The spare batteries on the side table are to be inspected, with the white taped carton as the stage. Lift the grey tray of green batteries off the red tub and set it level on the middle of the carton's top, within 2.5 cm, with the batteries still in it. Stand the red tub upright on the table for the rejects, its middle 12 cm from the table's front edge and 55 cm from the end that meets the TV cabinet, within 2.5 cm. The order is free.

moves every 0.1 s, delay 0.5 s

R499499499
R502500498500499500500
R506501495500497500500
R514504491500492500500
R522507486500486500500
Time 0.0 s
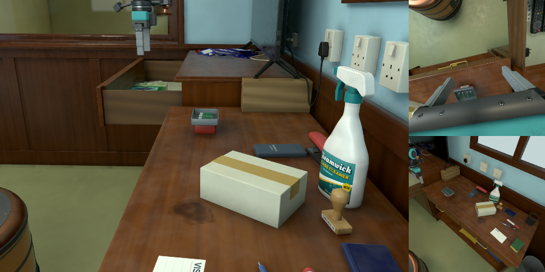C520 R449537553500600500502500600110

R528509482500481500500
R530509481500478500500
R530509481500477500500
R528509482500476500500
R527509484500476499500
R525508484500475499500
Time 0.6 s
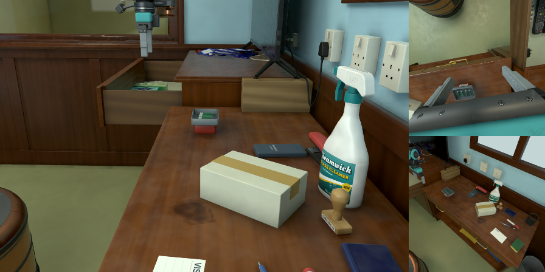C520 R454538550500600500492500600110

R524508485500475500500
R523507485500475500500
R524508485500476500500
R523507485501476500500
R523507486500476500500
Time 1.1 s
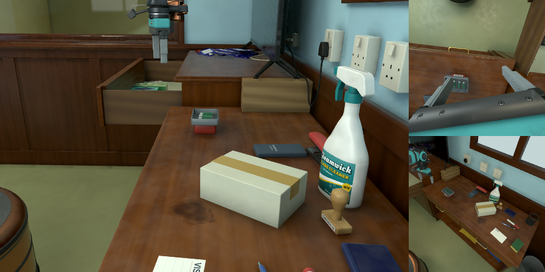C520 R466542543500600500462500592110

R523508486500475500500
R523508486500475500500
R523508486500475500500
R523509485500476500500
R524509485500476499500
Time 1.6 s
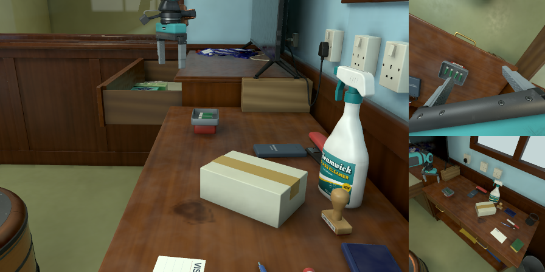C520 R475546538500600500434500575110

R524511484500476499500
R525512485500475500500
R526514484500475500500
R528518483500475500500
R527524483500478500500
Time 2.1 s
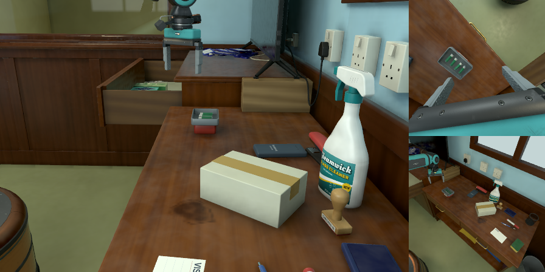C520 R484549533500600500413500549110

R525529485500481500500
R518530488500486500500
R511526492
R505518495
hold
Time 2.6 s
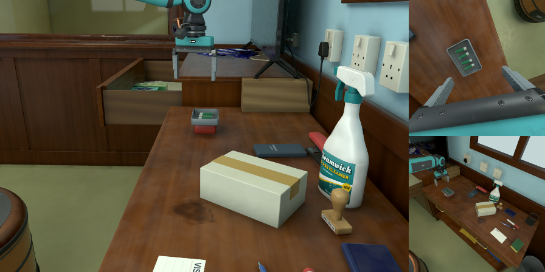C520 R496557526500600500401500514110

hold
hold
hold
hold
hold
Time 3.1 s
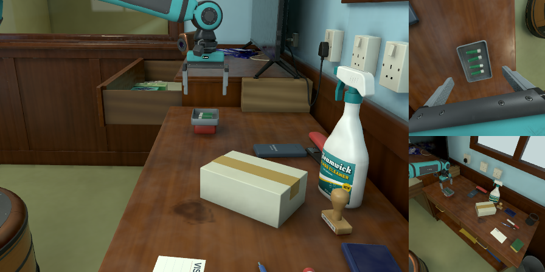C520 R501566524499600500400499502110

R498498499
R498497499
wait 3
R499499499
R499503499
R499509498
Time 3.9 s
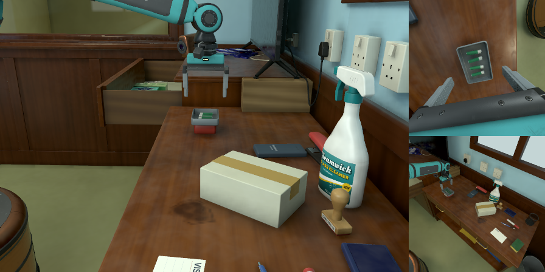C520 R501566523500600500400500502110

R499520497
R499530496
R499538496
R499539497
R499533498
R499524499
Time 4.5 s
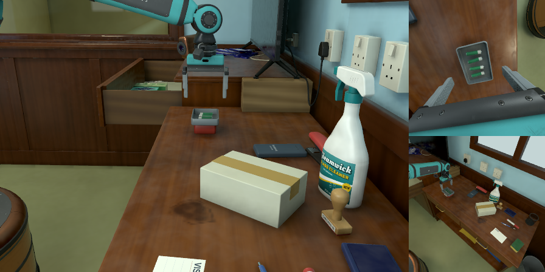C520 R501569523500600500400500502110

R499513500
hold
hold
R499499499
hold
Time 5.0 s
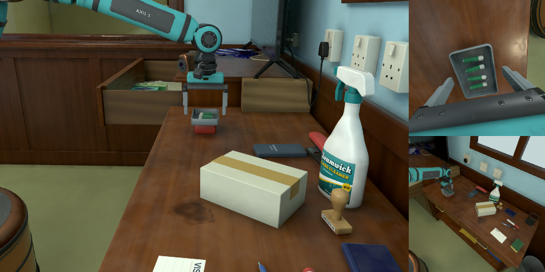C520 R501583522500600500400500502110

hold
R499498499500500500460
R499498499500500500460
R500498500500500500460
R500499500500500500460
R500499500500500500490
R499499499500500500490
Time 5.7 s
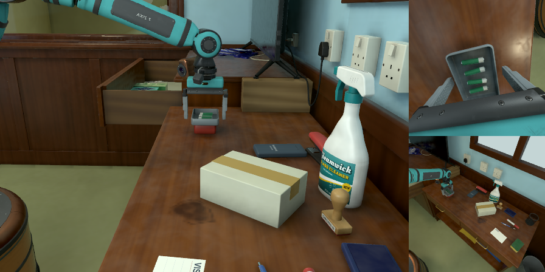C520 R501584522500600500400500502110

R499499499500500499490
hold
hold
hold
hold
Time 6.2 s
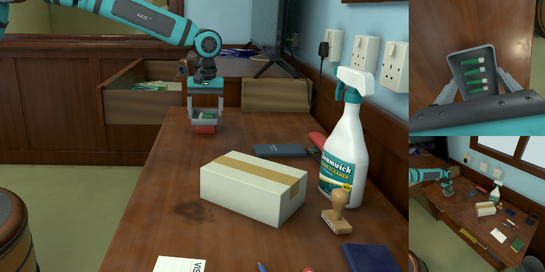C520 R501584522499600500400499502084

hold
R499494499
R499488499
R500477496
R501468490
R505466473501498500500
R508469456501496500500
R512476440500492501500
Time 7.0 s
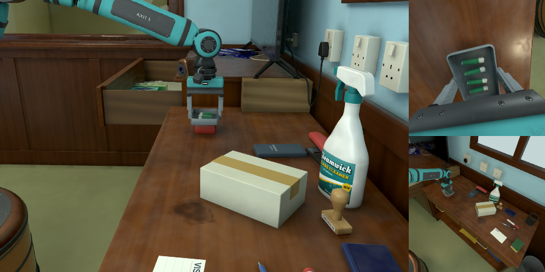C520 R501584522500600500400500502084

R514483431500488500500
R515488427499483500500
R515491425499480500500
R515492424499478500500
R515492424500477500500
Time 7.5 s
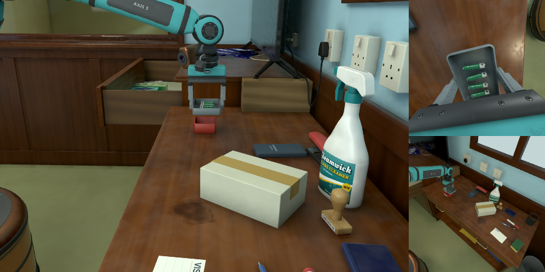C520 R503573511500600501400500498084

R515492424500476500500
R515492425500475500500
R515493425499474500500
R515494425499474499500
R515495425499475499500
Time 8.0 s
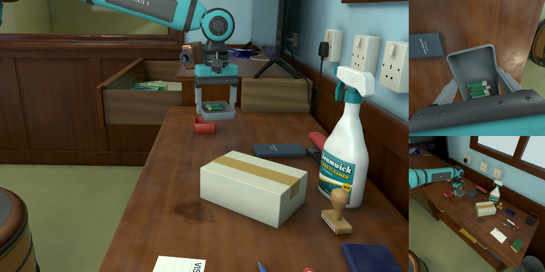C520 R509569483500600500404500473084

R515496425499476499500
R515497424499478500500
R515498425499480500500
R514499426499484500500
R514499429499488500500
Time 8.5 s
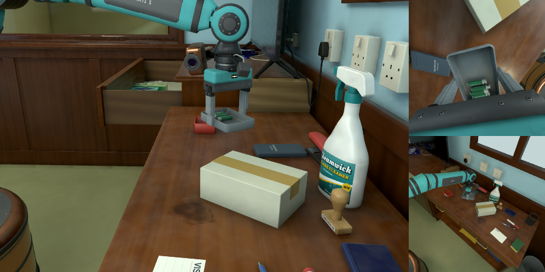C520 R516567454500600501419500442084

R512502438
R510505448
R507507465
R504508479
R501505490
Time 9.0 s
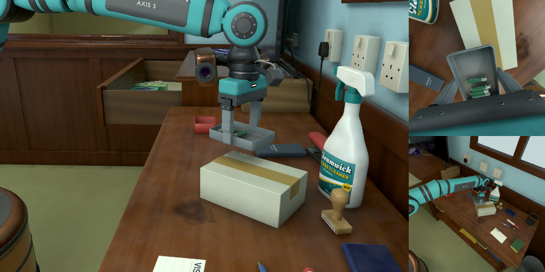C520 R522567425500600500437500423084

hold
hold
hold
hold
hold
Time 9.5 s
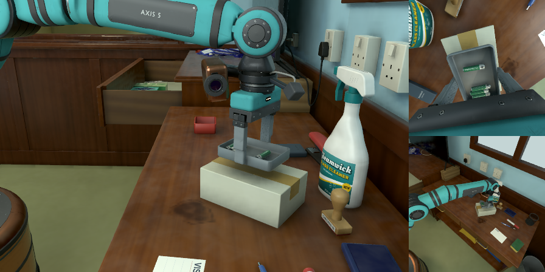C520 R525570410500600500439500421084

hold
R499498503
hold
hold
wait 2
R500502502
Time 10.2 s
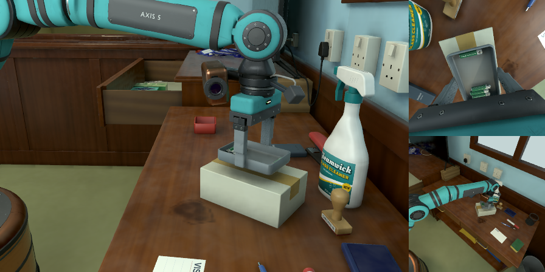C520 R525570410500600500439500421084

R500505503
R500510504500499500500
R499511504
R499511503
R499508502
R499505501
